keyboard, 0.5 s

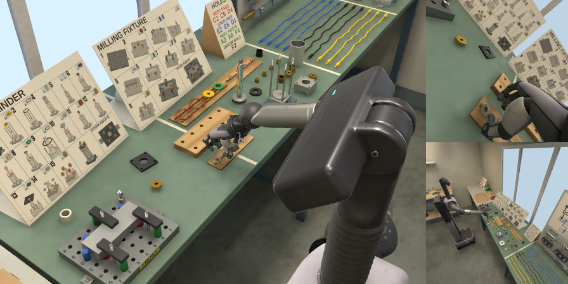R 11 939 1053, 0 100 1, -82 -1 57, 18, tips 14 18 90, 14 61 91, 5 37 62, -9 34 55. Base. Camera 1819, 0 65 76, 100 1 0

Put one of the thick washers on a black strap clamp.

> f19 w1
